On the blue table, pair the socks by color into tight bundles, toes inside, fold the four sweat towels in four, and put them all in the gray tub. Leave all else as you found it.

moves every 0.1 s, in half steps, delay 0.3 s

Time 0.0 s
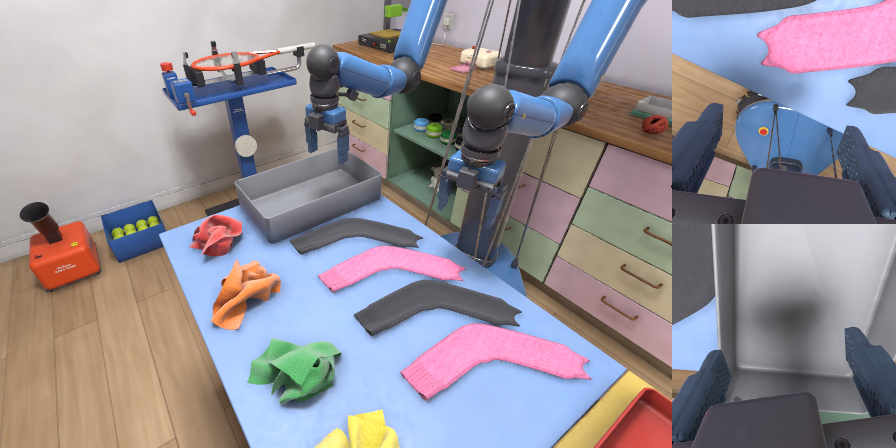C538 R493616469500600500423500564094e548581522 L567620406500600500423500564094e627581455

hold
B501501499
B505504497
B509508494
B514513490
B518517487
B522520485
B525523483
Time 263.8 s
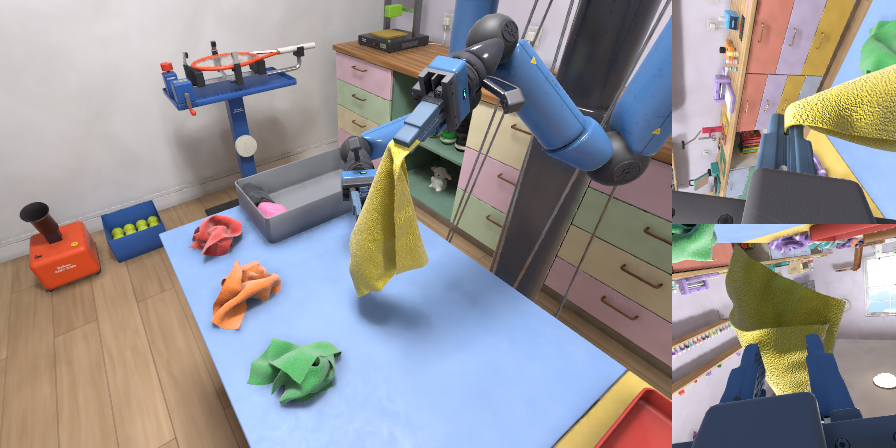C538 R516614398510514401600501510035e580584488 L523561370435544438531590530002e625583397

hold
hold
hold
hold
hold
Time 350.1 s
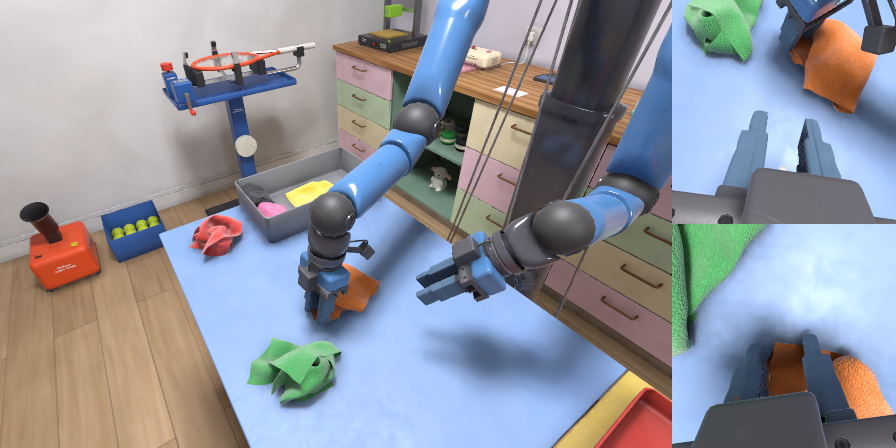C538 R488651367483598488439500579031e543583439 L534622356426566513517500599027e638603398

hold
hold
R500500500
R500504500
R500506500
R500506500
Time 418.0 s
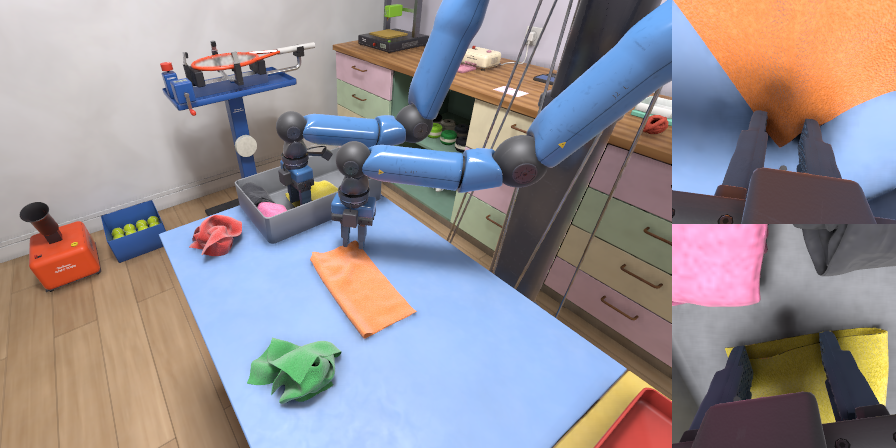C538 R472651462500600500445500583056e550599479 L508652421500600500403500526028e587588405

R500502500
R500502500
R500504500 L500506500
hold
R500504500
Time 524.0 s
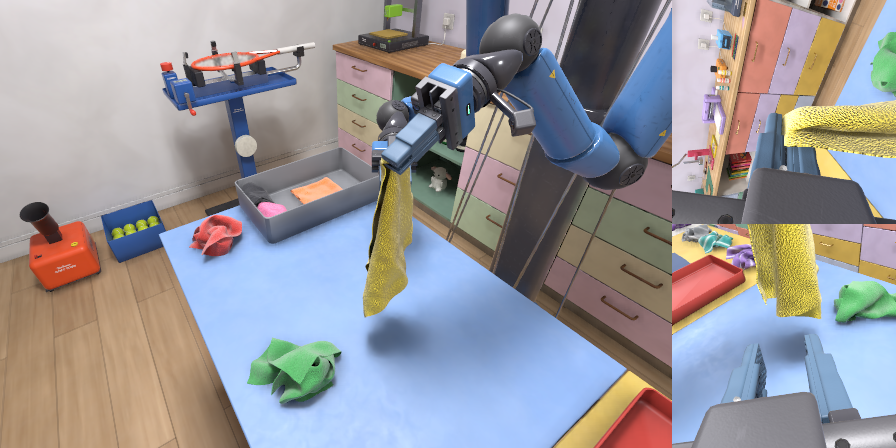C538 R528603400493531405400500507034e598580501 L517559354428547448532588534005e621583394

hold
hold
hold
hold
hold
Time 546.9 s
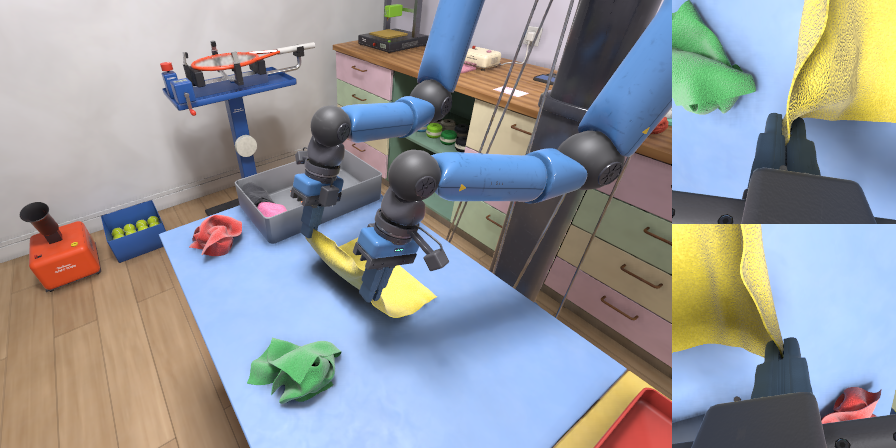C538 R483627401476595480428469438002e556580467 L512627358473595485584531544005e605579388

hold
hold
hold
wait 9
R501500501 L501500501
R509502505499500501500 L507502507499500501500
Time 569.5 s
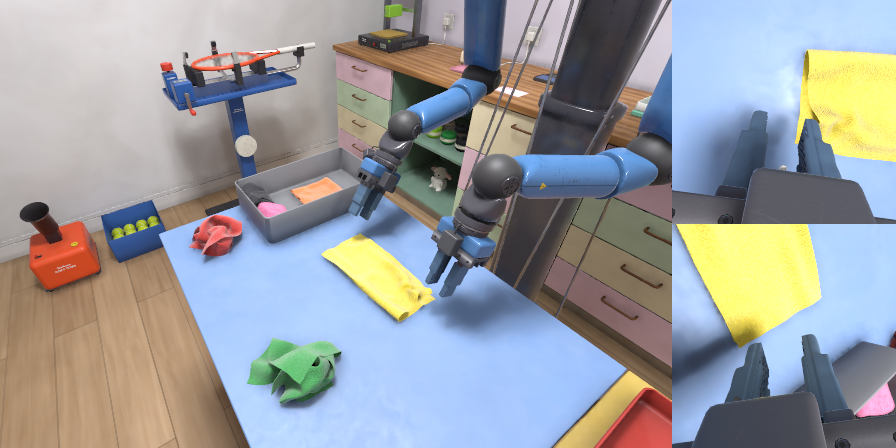C538 R511634428455581463427442464029e597579505 L547634366467593482451500587028e643584398

hold
R500500500
R501500499500500500504 L501498499500502500500
R503496494499506496500 L503494491
R503492489500514492507 L504490484499502501500
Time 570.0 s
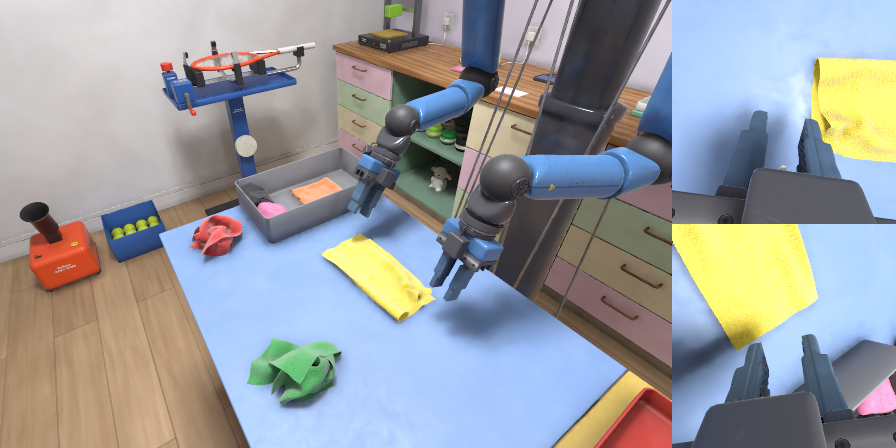C538 R511633428456582463425444465029e595580504 L547633365467593482451500587028e643584398

R503490483500520489500 L504488479499504501500
R502488477497522486510 L507486476499504501500
R502488477497524483500 L508484472499504504500
R502486477498526482503 L509482470499506504500
R504484476498526482500 L508480469499506501500
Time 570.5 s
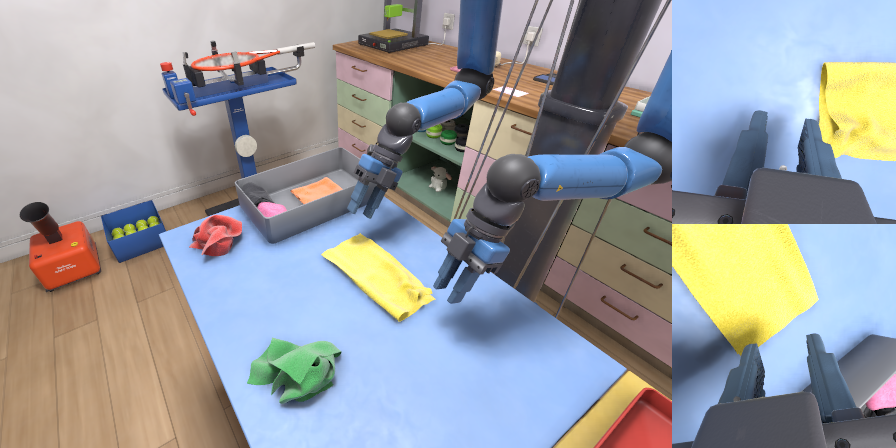C538 R512631424459586469415452479039e591581502 L549630360465592482455500589028e643584399

R504486473498528482503 L508482469499504501500
R504488473498528482500 L507484470497504503500
R504490473497528480503 L504484470497506503500
R504492473497528480500 L502486472497506503500
R504492473498528482500 L501488476499506504500
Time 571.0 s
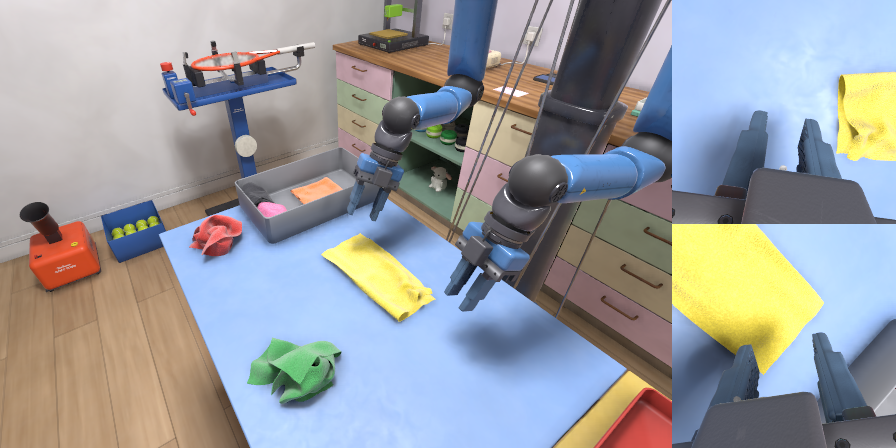C538 R513627417468592477405468504049e582584493 L551625351462591483459500591028e643584400

R505496474498528484500 L498490479500506503500
R505498474500528486504 L494494480499504501500
R505500474503530486500 L490494482499504504500
R505502472505530486500 L488494483499506504500
R504504470505532486500 L487496482499506504500
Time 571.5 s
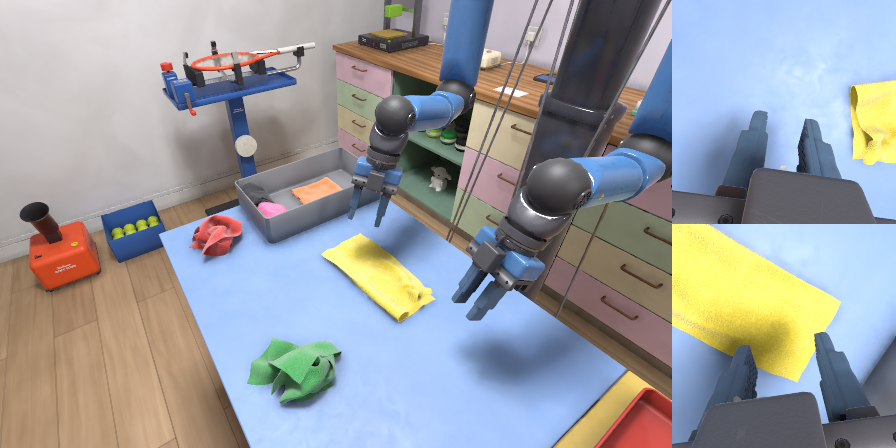C538 R514626409477596484406483531052e574584483 L550623345458589484464500593028e640584399

R504502470503532486504 L485496480497506506500
R507502470503532486500 L484496479497506506500
R508504472504532487500 L484496482499506504500
R507504473504530487500 L484496482499506504500
R505504474504528487504 L484496482499506504500
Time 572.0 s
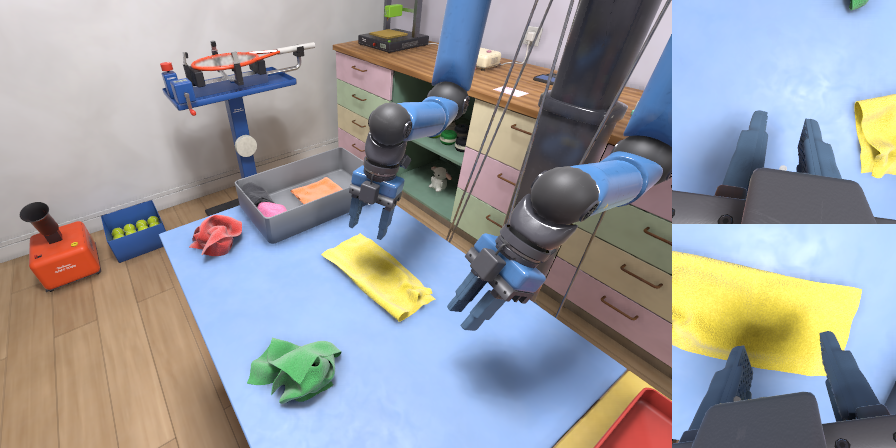C538 R515627402486599493417492556056e567583472 L547622340454587485470500595028e637584397

R504504476503526489500 L487496485499506504500
R504502479503524489500 L488496486
R504502482503520491500 L488496489499504501500
R503502486501516493500 L491498492500504503500
R501500493 L496500496500502503500
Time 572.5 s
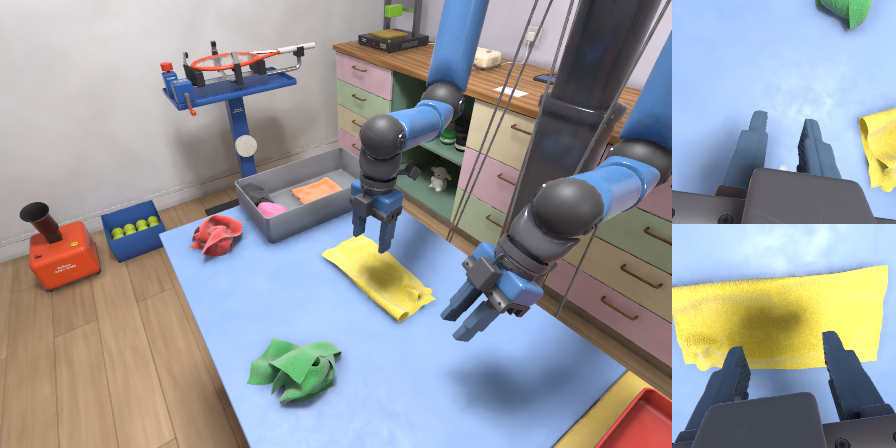C538 R517628394497600499436499577060e561580462 L542621335450585487475500597028e633584393

L499498499
R500498500500500500500 L500498500
hold
R500502500
R501514501
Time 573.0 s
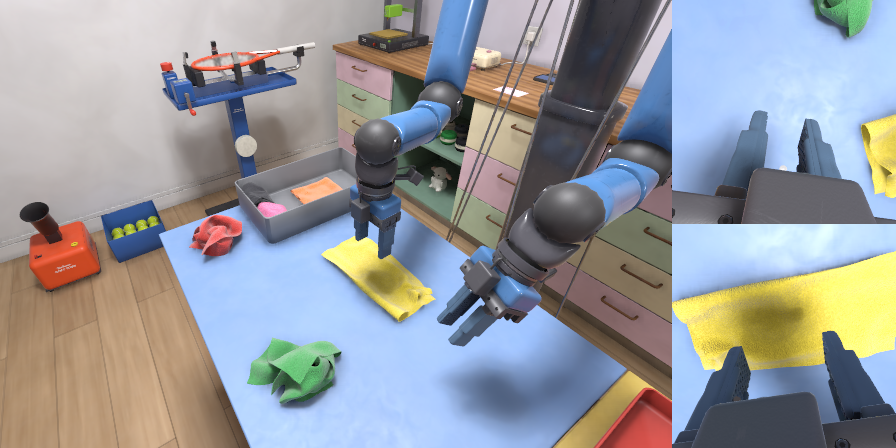C538 R517628393500600500440500580060e559579460 L541621334448585487476500597028e632584392

R501528501
R503538500
R503542500
R503544500500502500500
R501546501
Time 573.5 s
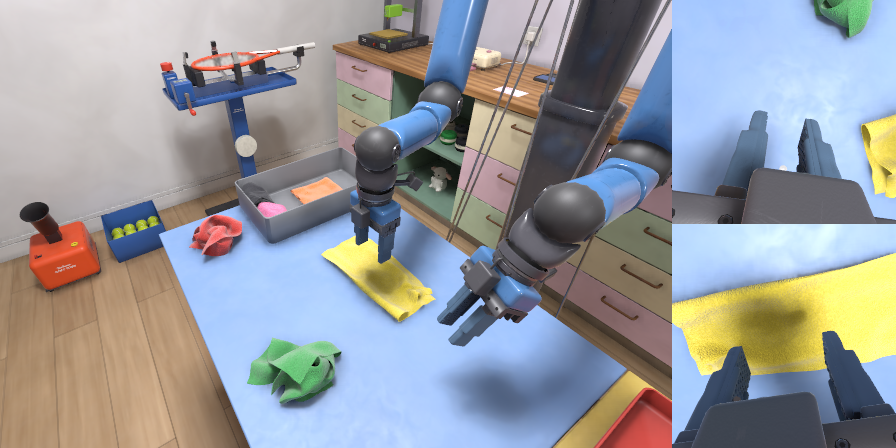C538 R517635393500600500440500580060e560579460 L541621334448585487476500597028e632584392

R501546501
R501544501
R503538500
R501530499
R500516500
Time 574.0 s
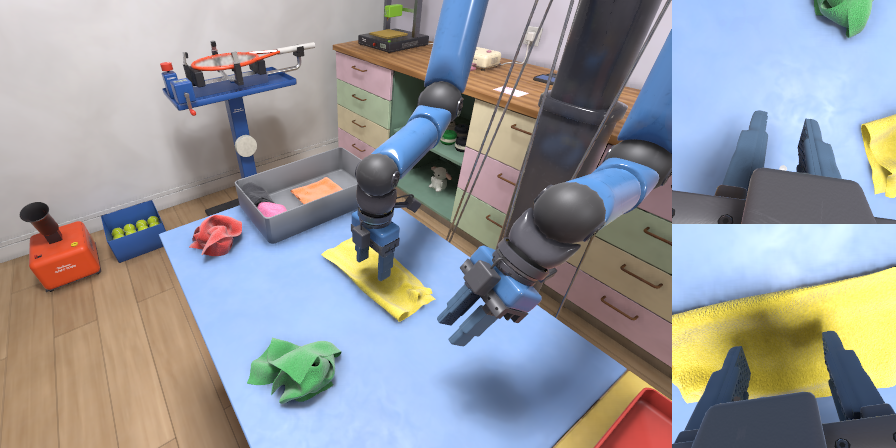C538 R518647393500600500441500581060e560579460 L541621334448585487476500597028e632584392

hold
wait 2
R500500500
R500504500
R500504500
R500504500
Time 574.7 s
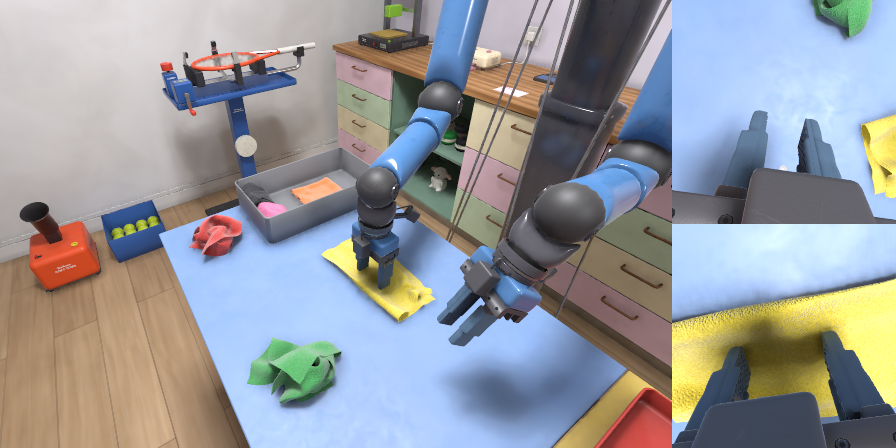C538 R518651393500600500441500581060e560579460 L541621334448585487476500597028e632584392

R500504500
R500506500
R500506500
R501506501
hold
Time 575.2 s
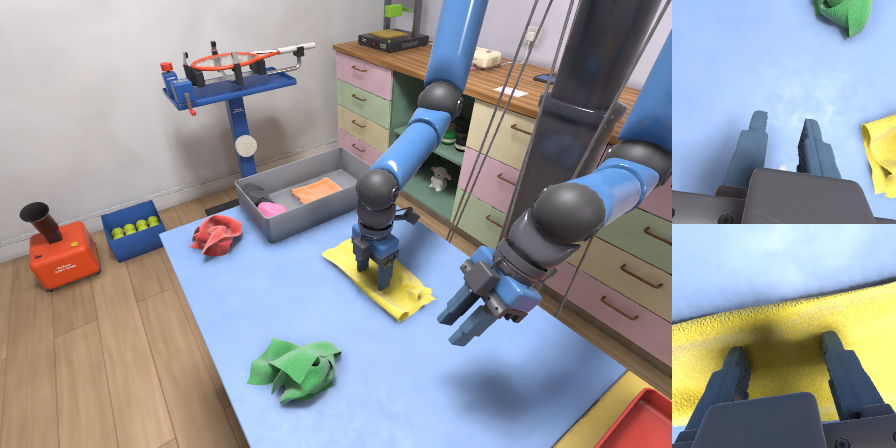C538 R518653393500600500441500581060e559579459 L541621334448585487476500597028e632584392

hold
R501508501500500500495
hold
R501506501500502500490
R501506501501500499500
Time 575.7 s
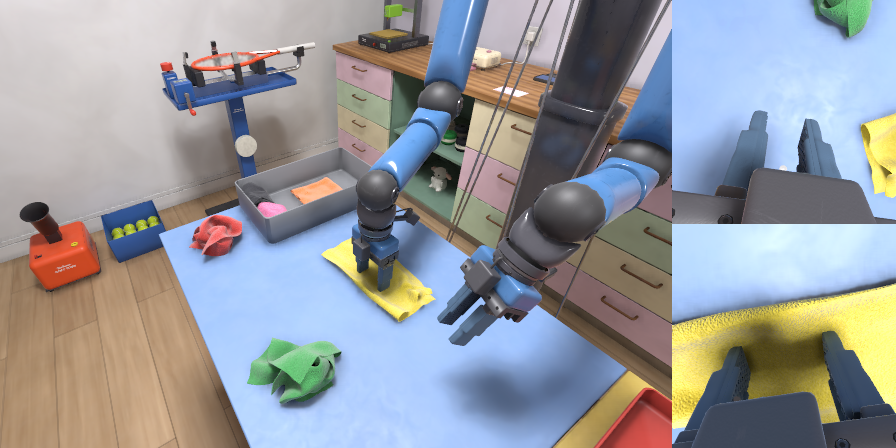C538 R518653393500600500441500581060e559579460 L541620334448585487476500597028e632584392

R501506501501500499492
hold
R501506501500500500494
hold
R500506503500500500494
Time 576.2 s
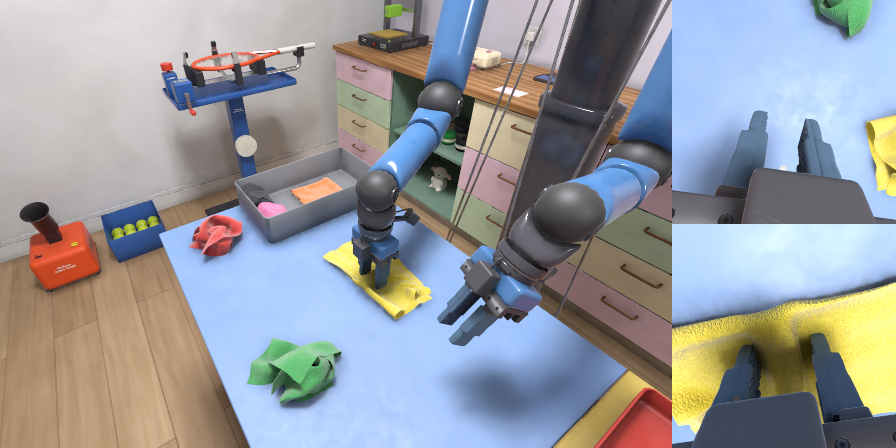C538 R518653393500600500441500581037e559579459 L541621334448585487476500597028e632584392

hold
R501506501501500499493
hold
R501506501500500500494
hold
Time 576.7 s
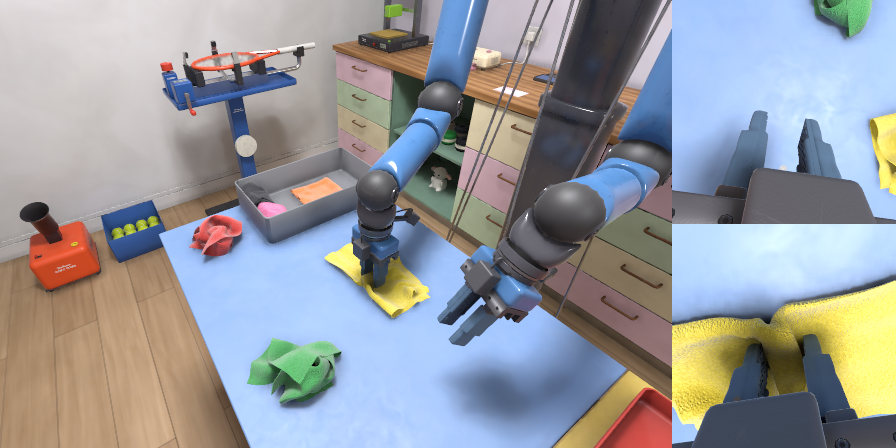C538 R518653393500600500441500581025e559579459 L541620334448585487476500597028e632584392

R500508503500500500493
hold
R501506504501500499495
hold
hold
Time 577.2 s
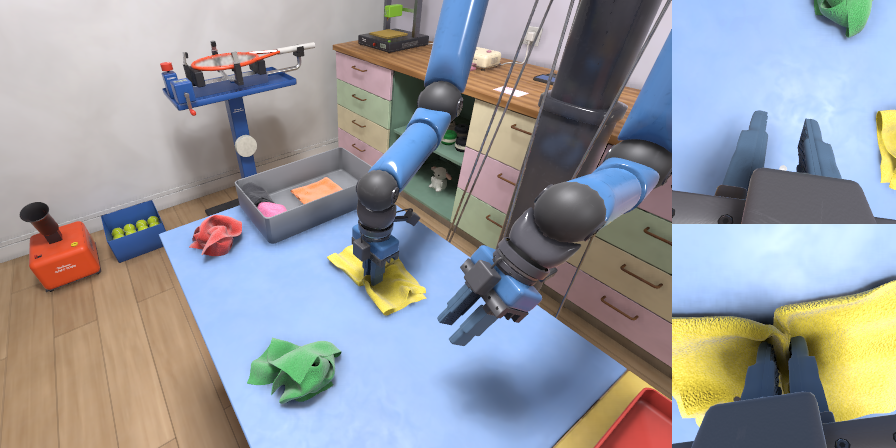C538 R518653392500600500441500581013e559579459 L541620334448585487476500597028e632584392

R500508503
hold
hold
R500506503
hold
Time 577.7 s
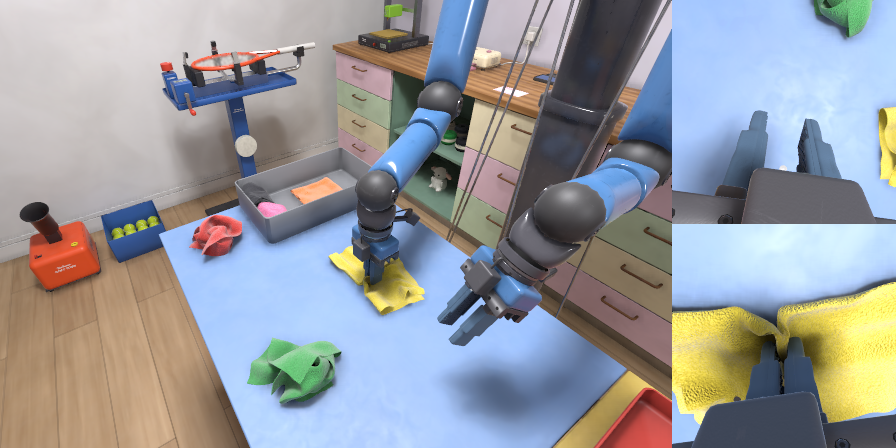C538 R518653392500600500441500581007e559579459 L541620334448585487476500597028e632584392

hold
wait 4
R500506503500500500505
hold
R500506503500500500511
hold
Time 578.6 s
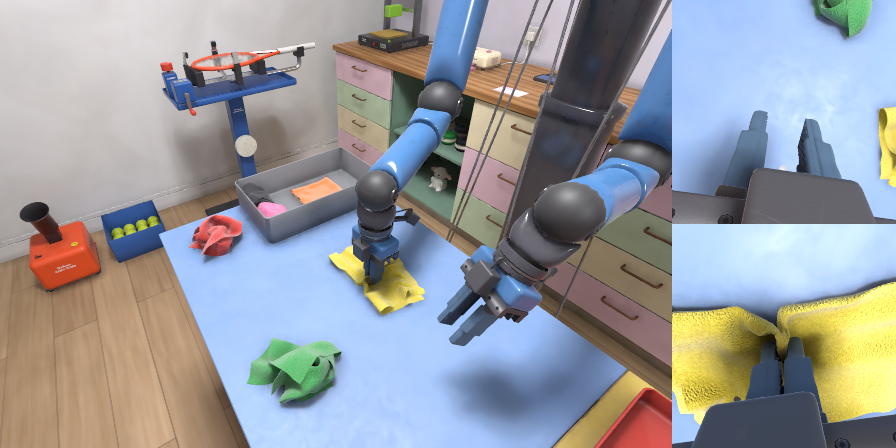C538 R518653392500600500441500581007e559579459 L541620334448585487476500597028e632584392

R501506504501500501506
hold
R500506503501500499507
hold
R500504503500500500506
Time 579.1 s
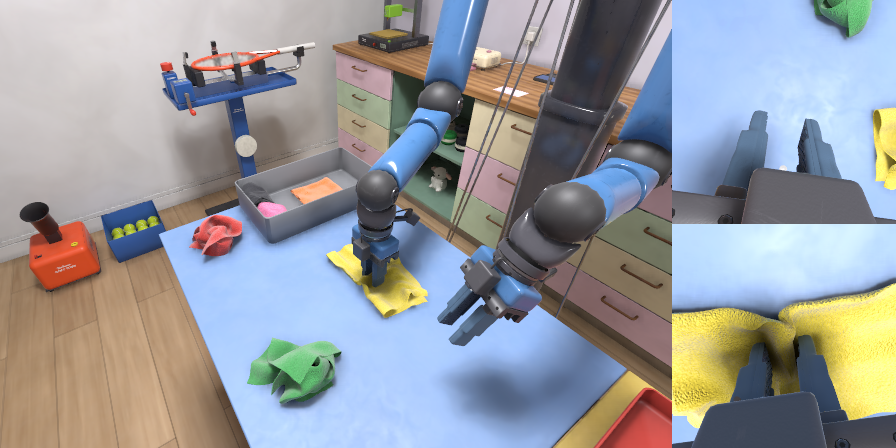C538 R518653392499600500441500581024e560579459 L541621334448585487476500597028e632584392

hold
R501504501500500500506
hold
R500504503500500500507
hold
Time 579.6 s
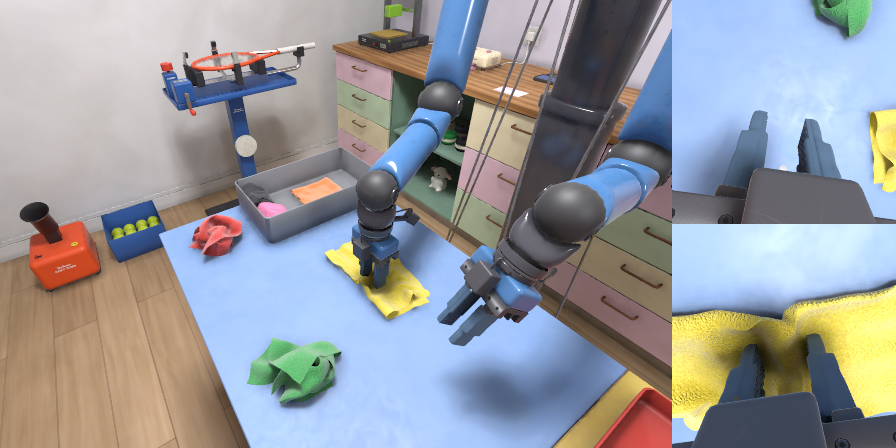C538 R518653393500600500441500581042e559579459 L541621334448585487476500597028e632584392

R501504501501500499506
hold
R501504501500500500507
hold
R501504504500500500506
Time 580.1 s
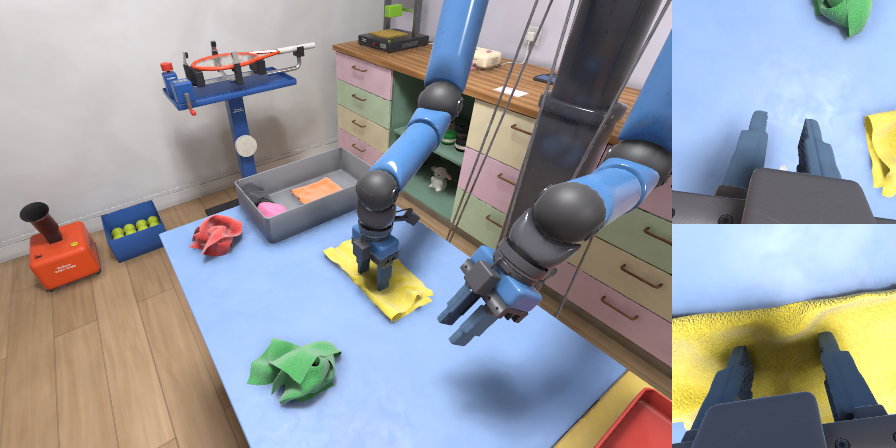C538 R518653393500600500441500581055e559579459 L541620334448585487476500597028e632584392

hold
hold
R501506501
hold
hold
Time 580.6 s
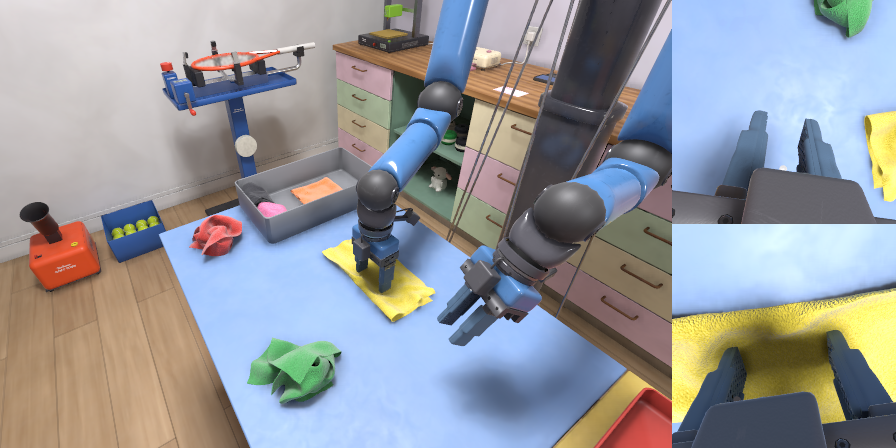C538 R518653393500600500441500581067e560579460 L541620334448585487476500597028e632584392

R501496501
R500492503501500499503
R500492503
R503490503500502500505
R506492506
R506494506500502500504
R507498507
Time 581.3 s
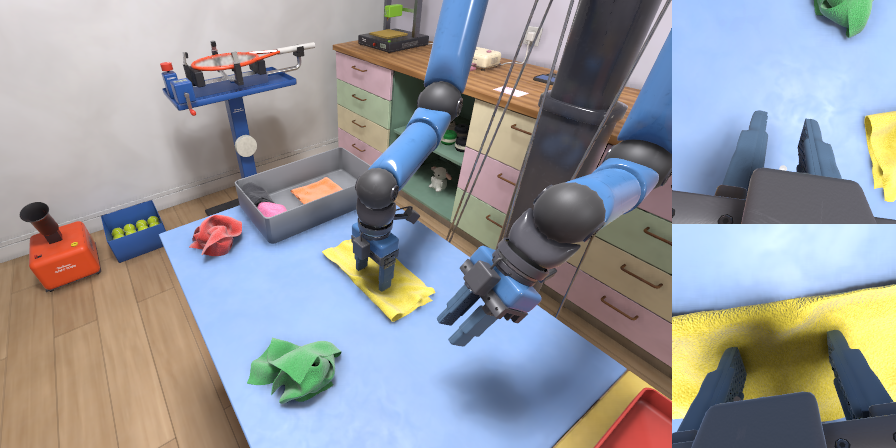C538 R518651393500600500442500581071e560579460 L541621334448585487476500597028e632584392

R507500507
R504504504500502500500
R503506503
R503508503
R503508503
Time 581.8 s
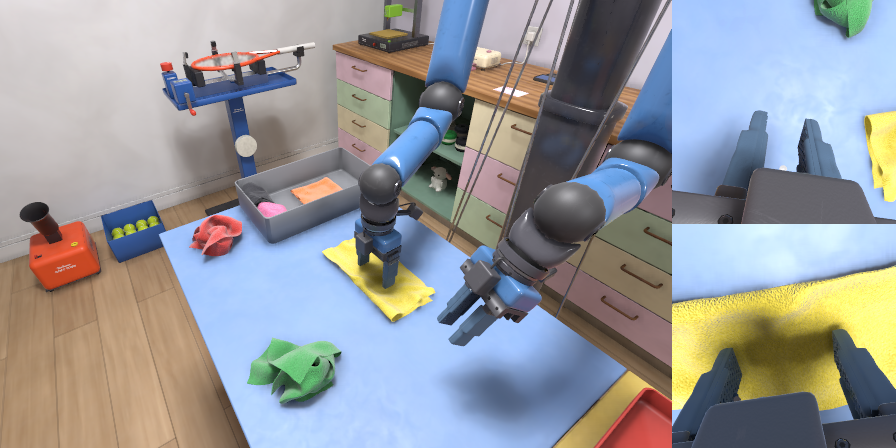C538 R520650395500600500443500582075e561580462 L541621334448585487476500597028e632584392

hold
hold
hold
R500502500
R500504500
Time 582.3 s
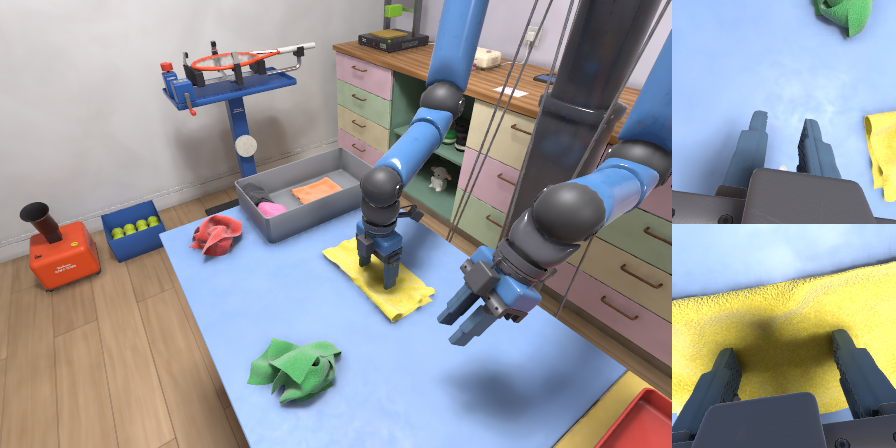C538 R520652395500600500443500582075e561580462 L541621334448585487476500597028e632584392

R500506500
R500506500
R500508500
hold
hold
hold
